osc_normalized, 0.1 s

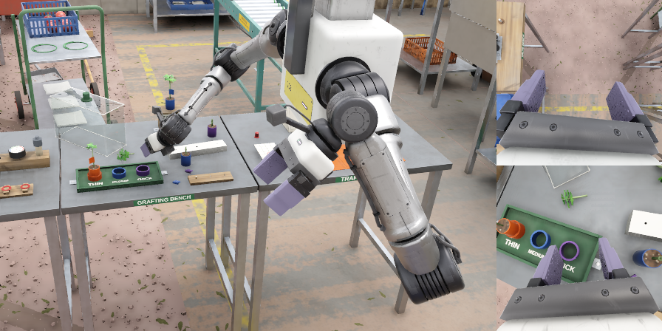R 415 -445 104, 37 -62 -69, -86 -52 0, 56. L 301 482 527, 70 -1 -71, -9 -99 -7, 94. Camera 547 1211 1020, -23 -83 -51, -97 24 5

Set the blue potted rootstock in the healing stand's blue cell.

[-0.157, -0.050, 0.003, 0.042, 0.011, -0.078, -0.19, 0.000, 0.000, 0.000, 0.000, 0.000, 0.000, -1.00]
